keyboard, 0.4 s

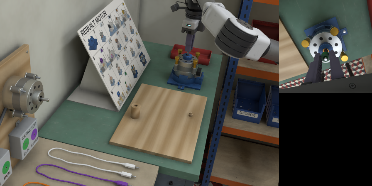R 235 594 1315, 0 100 0, 41 0 91, 17. Camera 737, 4 53 85, 100 -8 0

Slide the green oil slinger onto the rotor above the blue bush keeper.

> f16 x5
